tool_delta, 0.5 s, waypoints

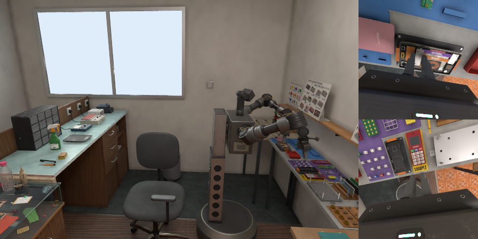R 899 740 1520, 25 97 -1, -7 1 -100, 13. L 1005 854 2095, 0 100 0, -11 0 -99, 17. Base. Camera 1754, 0 29 96, 100 0 0

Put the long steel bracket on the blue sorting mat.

R500500500 L463389495500500497498 B500500500
